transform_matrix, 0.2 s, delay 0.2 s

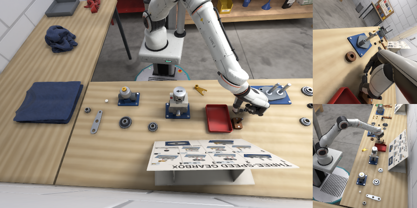R 530 550 21, 26 10 -96, -34 94 0, 0, tips 24 50 154, 26 81 156, 9 62 103, -14 58 91, -30 56 83. Camera 921 226 721, -46 -16 -87, -19 98 -8
matrix: -0.902 -0.342 0.261 0.530 -0.328 0.940 0.097 0.550 -0.279 0.002 -0.960 0.021; gripper: 0.000; thumb: 0.024 0.050 0.154; index: 0.026 0.081 0.156; middle: 0.009 0.062 0.103; ring: -0.014 0.058 0.091; little: -0.030 0.056 0.083

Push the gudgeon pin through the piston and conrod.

matrix: -0.903 -0.342 0.261 0.530 -0.328 0.940 0.097 0.550 -0.279 0.002 -0.960 0.023; thumb: 0.025 0.058 0.151; index: 0.027 0.073 0.153; middle: 0.009 0.061 0.097; ring: -0.014 0.058 0.085; little: -0.029 0.057 0.077
